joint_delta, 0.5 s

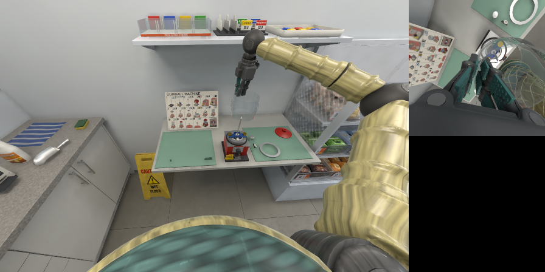R joints 108 59 88 99 97 97 125, 760 -378 419, 11 0 -99, -99 -7 -11, 8. Torso joints 769. Base. Head -14 44. Camera 131 -21 761, 70 -17 -70, -24 -97 0

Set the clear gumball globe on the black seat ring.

R437518466533455418509492 T498 B500500500
